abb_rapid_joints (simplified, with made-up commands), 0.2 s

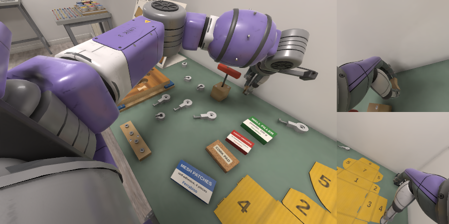R joints 118 117 -38 127 107 -93 26, 277 -417 284, 0 0 -100, 99 -17 0, 96, tips 15 -12 123, 21 106 124, 4 106 125, -13 107 122. L joints 125 34 -99 86 53 -81 79, 654 196 57, -1 13 -99, -91 -42 -4, 32, tips 15 -22 124, 24 -68 126, 7 -70 125, -10 -41 58. Torso joints 354. Base. Head 53 49. Camera 155 62 380, 39 52 -76, 80 -60 0
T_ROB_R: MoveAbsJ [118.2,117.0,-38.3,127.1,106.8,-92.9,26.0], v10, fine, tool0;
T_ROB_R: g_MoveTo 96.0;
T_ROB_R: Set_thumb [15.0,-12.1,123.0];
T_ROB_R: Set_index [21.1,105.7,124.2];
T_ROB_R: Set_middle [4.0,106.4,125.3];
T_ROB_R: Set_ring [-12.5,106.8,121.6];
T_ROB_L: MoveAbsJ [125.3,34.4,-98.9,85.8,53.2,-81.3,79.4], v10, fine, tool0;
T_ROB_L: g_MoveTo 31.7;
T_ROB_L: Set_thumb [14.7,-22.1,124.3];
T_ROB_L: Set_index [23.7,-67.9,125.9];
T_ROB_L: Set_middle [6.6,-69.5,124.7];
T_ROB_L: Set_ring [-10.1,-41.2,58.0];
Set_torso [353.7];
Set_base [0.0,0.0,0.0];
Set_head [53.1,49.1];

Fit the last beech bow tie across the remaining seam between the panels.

T_ROB_R: MoveAbsJ [118.2,117.0,-38.3,127.2,106.7,-92.8,26.0], v10, fine, tool0;
T_ROB_R: Set_thumb [14.9,-12.0,123.1];
T_ROB_R: Set_index [21.1,105.6,124.3];
T_ROB_R: Set_middle [3.9,106.3,125.3];
T_ROB_R: Set_ring [-12.6,106.7,121.6];
T_ROB_L: MoveAbsJ [129.9,34.4,-97.9,85.7,57.1,-84.2,76.4], v300, fine, tool0;
T_ROB_L: g_MoveTo 16.6;
T_ROB_L: Set_thumb [15.8,-34.2,121.5];
T_ROB_L: Set_index [22.8,-61.2,124.1];
T_ROB_L: Set_middle [6.3,-65.8,123.8];
T_ROB_L: Set_ring [-10.1,-41.7,57.0];
Set_base [-0.2,0.2,0.0];
Set_head [53.0,49.1];
